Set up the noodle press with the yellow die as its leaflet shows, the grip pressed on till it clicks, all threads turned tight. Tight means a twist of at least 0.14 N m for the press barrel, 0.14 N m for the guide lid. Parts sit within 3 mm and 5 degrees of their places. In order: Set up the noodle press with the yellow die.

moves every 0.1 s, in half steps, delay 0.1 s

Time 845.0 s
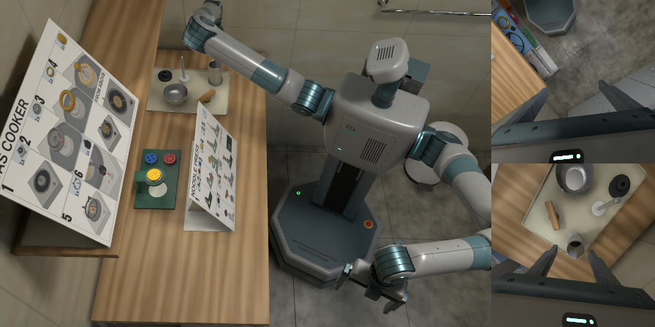C557 R475841609501600499457501590078e469739532 L589793333500600500590500456128e670738356

hold
R502500501
hold
hold
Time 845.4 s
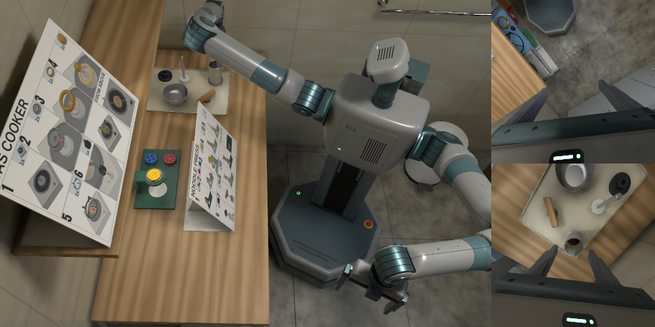C557 R475842610500600500455500589078e469740533 L589793333500600500590500456128e670738356

hold
R503498503
R501498504
hold
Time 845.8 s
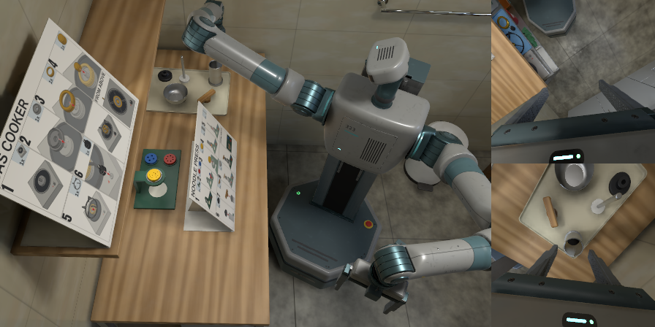C557 R475842610500600500455500589078e469740533 L589793333500600500590500456128e670738356

hold
hold
R502522499
R501544498
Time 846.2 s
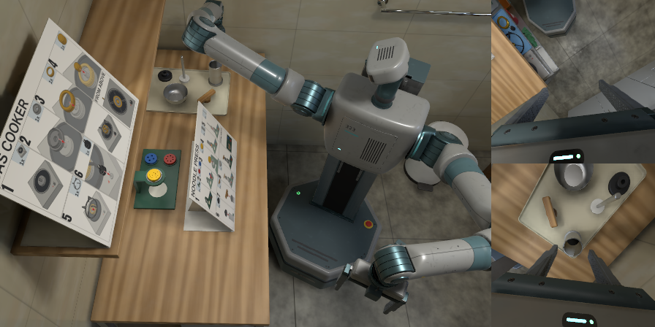C557 R475842611500600500455500589078e469740534 L589793333500600500590500456128e670738356

R501562498e486538510
R502566499e481550507
R502562501e484546509
R502554501e489536512
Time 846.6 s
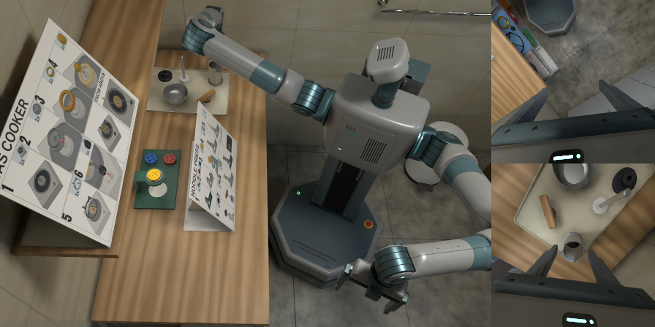C557 R475850610501600500455500589078e468745535 L589793333500600500590500456128e670738356

R502534501
hold
hold
R502500501500500500471
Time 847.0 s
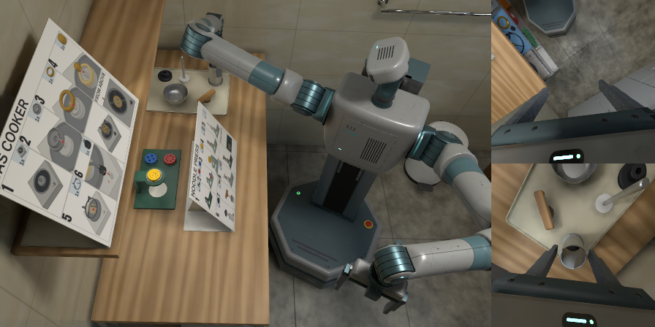C557 R475857610500600500455500589078e466750537 L589793333500600500590500455128e670738356

hold
hold
hold
hold
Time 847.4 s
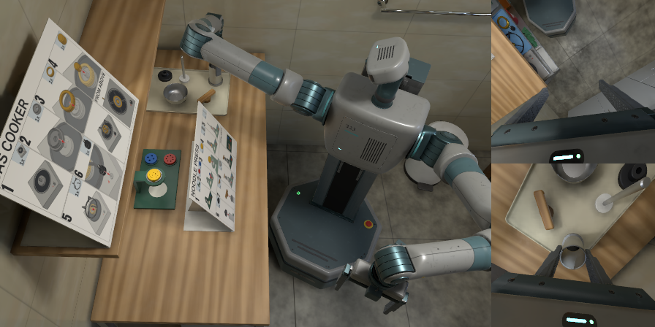C557 R475858610501600500455500589057e466750537 L589793333500600500590500456128e670738356

hold
R502472499500496500500
R501442496500492500500
R493404481500484500500
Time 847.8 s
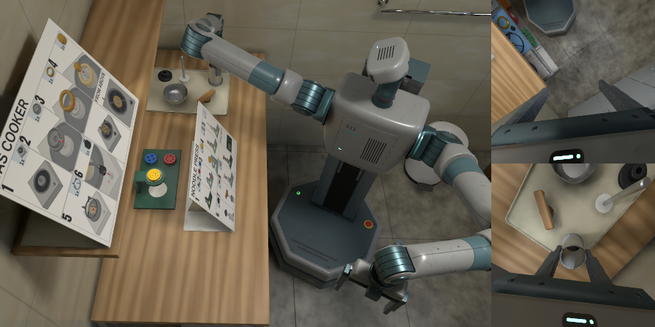C557 R475857610501600500455500589057e466750537 L589793333500600500590500456128e670738356

R485382461500476500500
R471382434500470500500
R462398411500466500500
R455418392500464500500
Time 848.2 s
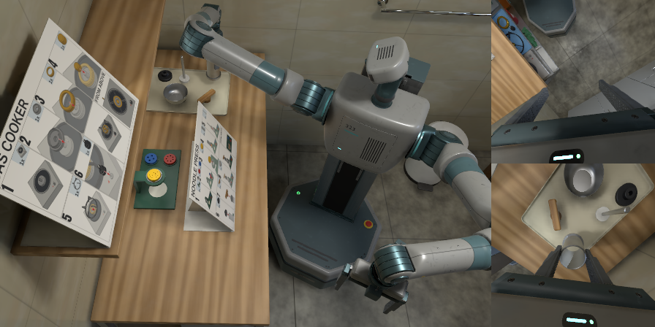C557 R472841605501600500445500583057e468740528 L589793333500600500590500456128e670738356

R450434383500464500500
R450448375498466501500
R451456371498466501500
R452464368498466501500e529468384
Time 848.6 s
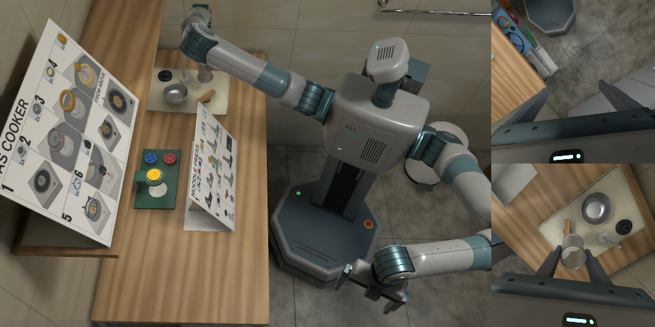C557 R464830587501600501429500571057e471729509 L589793333500600500590500456128e670738356

R454468368498466501500e531474383
R453474366498466501500
R455476365498464501500
R457480365500464500500
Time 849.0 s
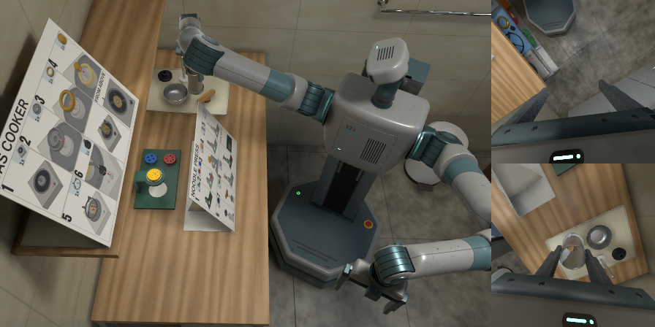C557 R455825565501600501417500556057e476724490 L589793333500600500590500456128e670738356

R457482365500464500500
R459484364498466501500
R459484364498466501500
R461486363498466501500
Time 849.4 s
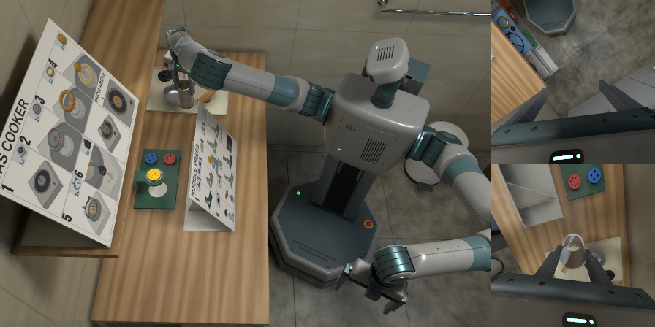C557 R447823543501600501407500538057e482722473 L589793333500600500590500456128e670738356

R461486363499466502500
R462488361498466501500e544512413
R464488360498466501500
R466490360500466500500
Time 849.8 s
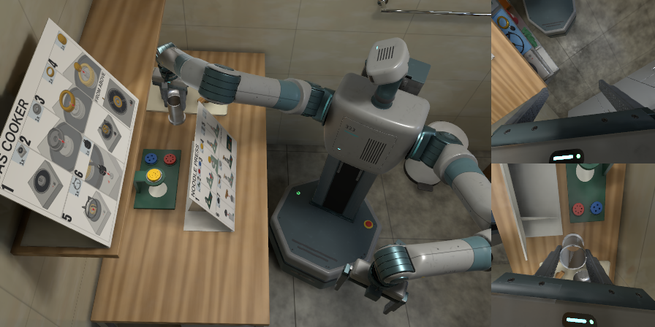C557 R440822520500600501402500519057e489722459 L589793333500600500590500456128e670738356

R465492362500464500500
R467492362500464500500
R469494361498466501500
R471494361499466502500
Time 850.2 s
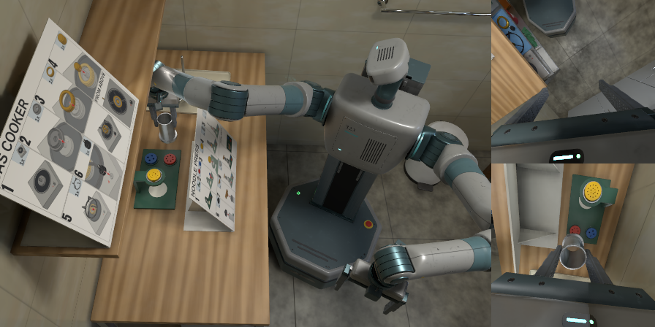C557 R433821497501600501400501499057e496725448 L589793333500600500590500456128e670738356

R471496361499466502500
R474496366498466501500
R476500378498470501500
R482502399498476501500
